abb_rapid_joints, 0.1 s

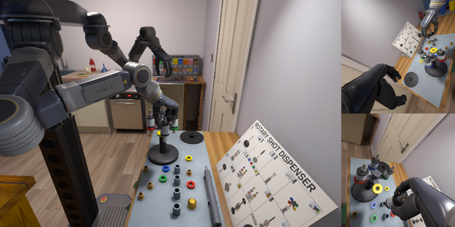R joints 67 62 -92 112 63 -62 0, 441 -157 256, 0 -1 -100, 72 69 -1, 27, tips 15 26 124, 24 68 126, 6 68 125, -10 43 56, -22 41 51. L joints 64 56 -58 122 67 -95 5, 411 201 373, 0 0 -100, -83 56 0, 44, tips 15 -17 124, 24 -76 125, 6 -76 125, -10 -40 66, -22 -39 59. Torso joints 789. Base. Camera 485 -734 565, -3 91 -42, 100 4 0
T_ROB_R: MoveAbsJ [66.7,62.2,-91.6,112.2,63.2,-62.1,-0.2], vmax, fine, tool0;
T_ROB_R: g_MoveTo 27.0;
T_ROB_R: Set_thumb [15.1,25.9,124.1];
T_ROB_R: Set_index [24.2,67.5,125.6];
T_ROB_R: Set_middle [5.9,68.4,125.1];
T_ROB_R: Set_ring [-10.5,42.6,55.9];
T_ROB_R: Set_little [-21.9,41.4,51.2];
T_ROB_L: MoveAbsJ [63.9,56.0,-57.6,122.5,67.3,-95.3,4.9], vmax, fine, tool0;
T_ROB_L: g_MoveTo 43.6;
T_ROB_L: Set_thumb [15.2,-17.4,124.3];
T_ROB_L: Set_index [24.0,-76.1,125.4];
T_ROB_L: Set_middle [5.9,-75.9,125.1];
T_ROB_L: Set_ring [-9.6,-39.9,65.7];
T_ROB_L: Set_little [-21.6,-39.2,59.1];
Set_torso [789.4];
Set_base [0.0,0.0,0.0];

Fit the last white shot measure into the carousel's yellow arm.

T_ROB_R: MoveAbsJ [59.3,62.3,-90.1,115.7,58.2,-64.9,10.5], vmax, fine, tool0;
T_ROB_R: g_MoveTo 12.3;
T_ROB_R: Set_thumb [16.9,45.2,118.5];
T_ROB_R: Set_index [22.7,56.9,122.6];
T_ROB_R: Set_middle [6.3,59.8,122.3];
T_ROB_R: Set_ring [-10.7,42.9,55.5];
T_ROB_R: Set_little [-21.5,41.3,51.2];
T_ROB_L: Set_thumb [15.3,-17.5,124.3];
T_ROB_L: Set_index [24.0,-76.2,125.3];
T_ROB_L: Set_middle [5.8,-75.9,125.0];
T_ROB_L: Set_ring [-9.6,-39.9,65.9];
T_ROB_L: Set_little [-21.1,-39.0,58.3];
Set_base [0.1,0.1,0.0];
